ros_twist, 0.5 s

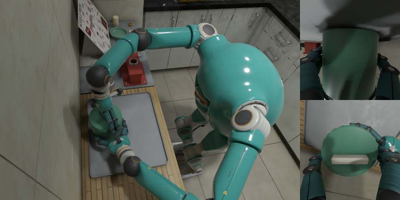R 589 49 142, -1 2 -100, -42 91 2, 126, tips 0 -76 144, 12 74 146, -12 77 145. L 584 64 55, 32 -88 -34, 94 34 1, 121, tips 0 69 146, 12 -68 147, -12 -70 147. Base. Camera 557 506 869, -18 -57 -80, -98 20 8

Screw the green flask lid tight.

right_twist: {linear: {x: 0.000, y: -0.001, z: 0.000}, angular: {x: 0.00, y: -0.01, z: 0.02}}
right_gripper: {position: 0.126}
right_thumb: {thumb_x: 0.000, thumb_y: 0.005, thumb_z: 0.002}
right_index: {index_x: 0.000, index_y: -0.008, index_z: 0.003}
right_middle: {middle_x: 0.000, middle_y: -0.016, middle_z: 0.004}
left_twist: {linear: {x: 0.000, y: 0.000, z: 0.000}, angular: {x: 0.00, y: 0.00, z: 0.00}}
left_gripper: {position: 0.106}
left_thumb: {thumb_x: 0.000, thumb_y: 0.000, thumb_z: 0.000}
left_index: {index_x: 0.000, index_y: 0.000, index_z: 0.000}
left_middle: {middle_x: 0.000, middle_y: 0.000, middle_z: 0.000}
cmd_vel: {linear: {x: 0.000, y: 0.000}, angular: {z: 0.000}}
